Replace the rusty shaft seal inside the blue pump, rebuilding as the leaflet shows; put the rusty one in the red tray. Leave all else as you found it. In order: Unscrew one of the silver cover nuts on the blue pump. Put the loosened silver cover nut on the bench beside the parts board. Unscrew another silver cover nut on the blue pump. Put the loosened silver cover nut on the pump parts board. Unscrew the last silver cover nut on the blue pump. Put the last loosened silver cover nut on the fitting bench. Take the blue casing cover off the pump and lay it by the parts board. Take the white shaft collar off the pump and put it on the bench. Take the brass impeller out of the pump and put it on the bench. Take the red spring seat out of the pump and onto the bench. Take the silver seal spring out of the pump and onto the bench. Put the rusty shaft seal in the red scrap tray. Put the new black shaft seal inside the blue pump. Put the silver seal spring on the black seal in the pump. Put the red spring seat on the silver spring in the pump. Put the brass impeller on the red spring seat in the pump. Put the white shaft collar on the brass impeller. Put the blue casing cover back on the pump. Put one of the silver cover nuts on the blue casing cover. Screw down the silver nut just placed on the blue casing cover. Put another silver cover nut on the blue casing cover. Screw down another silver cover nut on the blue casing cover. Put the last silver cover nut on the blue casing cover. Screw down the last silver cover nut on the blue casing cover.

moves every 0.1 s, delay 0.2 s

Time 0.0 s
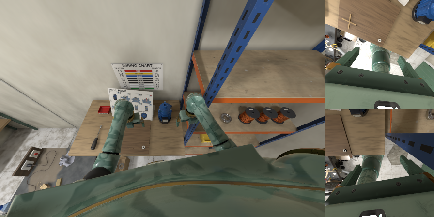C556 R538654324499600500598501518110e572613261 L456660321500600500598500519110e447610249 E489556

hold
R501500494 L493499502500497500500
R503500484 L481497505500492500500
R508499471 L466494508500486500500
R515500459 L451492511500480500500
R527500461500503500500 L443491514500477500500
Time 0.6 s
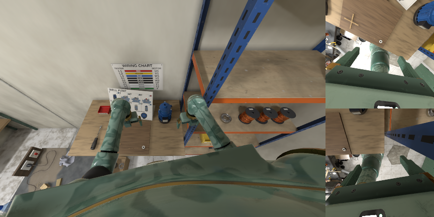C556 R540654317499600500598501518110e574613254 L448658323500600500595500530110e445610251 E489556

R541500473500507499500 L442491515500476500500
R542500486499508499500 L449492514500479500500
R534500494499507499500 L462494511500484500500e481492512
R520500498 L477496506500490501500
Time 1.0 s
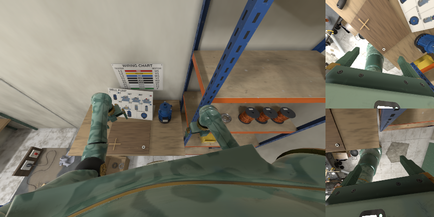C556 R556654305500600500600500509110e585611241 L423655330501600500579500562110e438606259 E489556

R508500498 L490498502
R502500499500501500500
hold
R500500500
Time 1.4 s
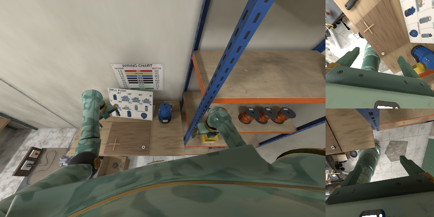C556 R560654304500600500600500506110e588610239 L419654331500600500575500566110e434605261 E489556

hold
B500500499
B501501493
B501504483
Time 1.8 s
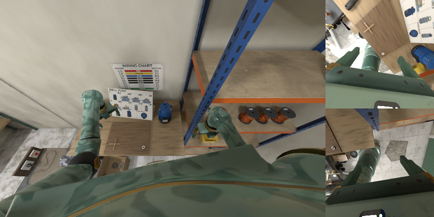C556 R560654304500600500600500506110e588610239 L419654331500600500575500566110e434605261 E489556

B502506471
B503508460
B504510450
B505511441
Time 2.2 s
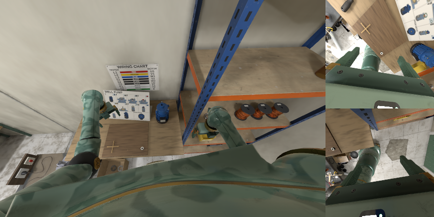C556 R559654304500600500600500506110e588610239 L419654331500600500575500566110e434605261 E489556

B506513434
B506514428
B507515423
B507515421
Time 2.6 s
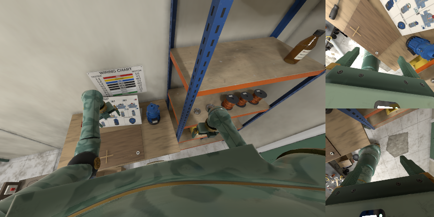C556 R559654304500600500600500506110e589610241 L419654331500600500575500566110e434605259 E489556

B507516420
B507515423
B506514426
B506513431
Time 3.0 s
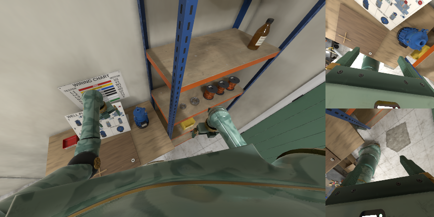C556 R560654304500600500600500506110e588610239 L419654331500600500575500566110e434605261 E489556

B505512438
B504511446
B504509456
B503507467
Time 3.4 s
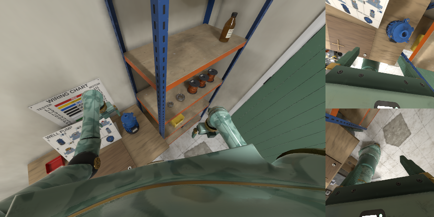C556 R559654304500600500600500506110e588610239 L419654331500600500575500566110e434605261 E489556

B502504478
B501502489
hold
hold
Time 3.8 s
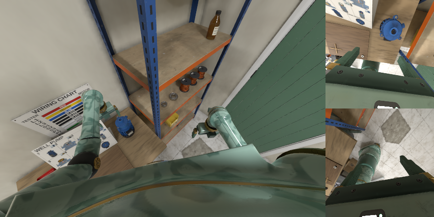C556 R559654304500600500600500506110e588610239 L419654331500600500575500566110e434605261 E489556

hold
hold
hold
hold
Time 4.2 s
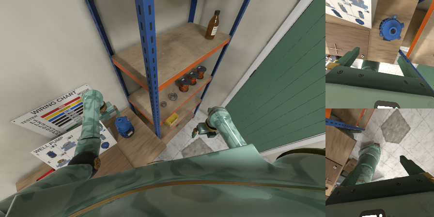C556 R560654304500600500600500506110e588610239 L419654331500600500575500566110e434605261 E489556

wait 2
R500502500 L500499500
R500506500e500506500 Le503506501
R500509500e500511500 L500499500e504510502
R500512499e500514500 Le506513503
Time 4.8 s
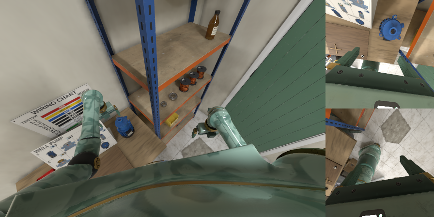C556 R560654304500600500600500506110e588610239 L419653331500600500575500566110e435605261 E489556

R500514500e500515500 Le507514504
R500517500e500518500 Le508515505
R500519500e500519500 L500499500e509516506
R500520499e500520500 Le510516507
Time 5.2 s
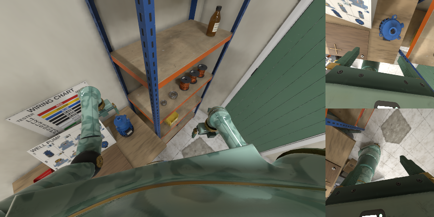C556 R559654304500600500600500506110e588609239 L419645331500600500575500566110e438603262 E489556

R500520499e500521500 Le511516508
R500520500e500521500 Le512515509
R500519500e500521500 Le513514510
R500518500e500519500 Le512512509
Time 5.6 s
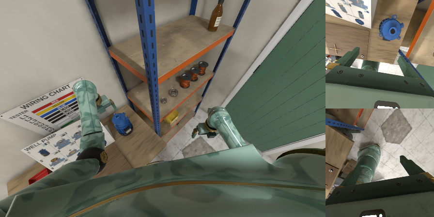C556 R559654304500600500600500506110e588610239 L419637331500600500575500566110e442602265 E489556

R500516500e500517500 L500500500e511510509
R500514499e500514500 Le509508508
R500511499e500511500 Le508506506
R500508500e500508500 L500500500
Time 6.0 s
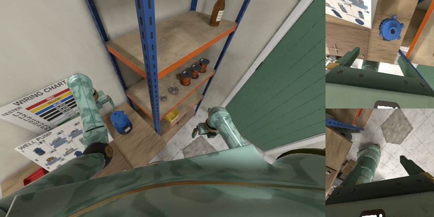C556 R559654304500600500600500506110e588610238 L419630331500600500575500566110e447600269 E489556

R500504500e500505500
hold
hold
hold
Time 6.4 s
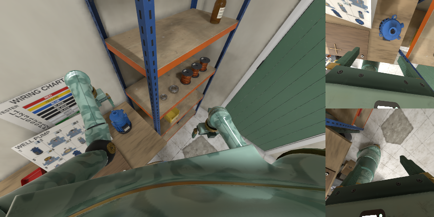C556 R560654304500600500600500506110e588610238 L419628331500600500575500566110e449599270 E489556

L500500500
L500496505502500501500
L500489513505501501500
L500482522508502502500e485498504
L502475529511503503500e477497505
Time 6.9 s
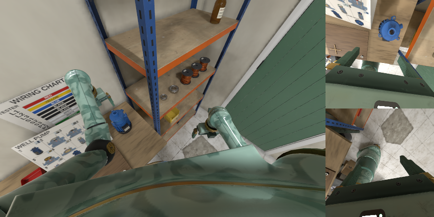C556 R560654304500600500600500506110e588610238 L419626334499600503575499566110e448598271 E489556

L506470533514503503500e473495506
L511466535515505502500e468492507
L516467533514507501500e463490507
L520471528512507500500e460487507
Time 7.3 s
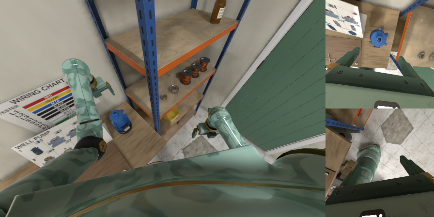C556 R560654304500600500600500506110e588610238 L423612349495597524580489559110e437596274 E489556

L523478520509508500500e458485505
L521488511505508500500e456482503
L517500501501507500500e455479500
L510511492496504499500e455477497
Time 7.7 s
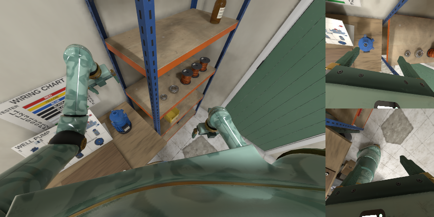C556 R559654304500600500600500506110e588610238 L432604357497594534586485549110e419589277 E489556

L502521483492502498500e457476495
L494527476489499497500e460477492
L487530470488495497500e463477489
L481530467487493497500e466478488
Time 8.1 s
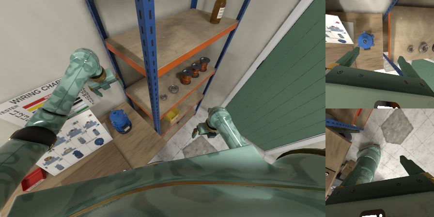C556 R560654304500600500600500506110e588610238 L432613349498597523586490550110e402579275 E489556

L478528467487491498500e471480487
L479524469488491498500e477483488
L482518473490491498500e481486488
L485513478493493498500e486489492
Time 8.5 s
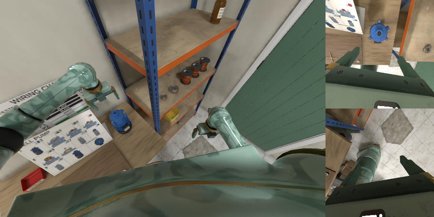C556 R560654304500600500600500506110e588610238 L423625336499600506579497562110e389571270 E489556

L490508486495495499500e491493494
L495504493
hold
hold
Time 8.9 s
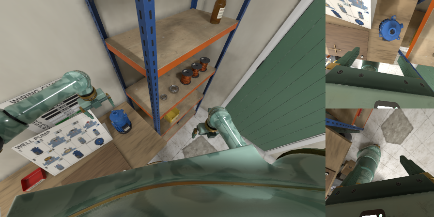C556 R560654304500600500600500506110e588610238 L419628331500600500575500566110e385568267 E489556

hold
hold
R500501500
R500502500 L500499500
R500503500e504502501 Le499501501
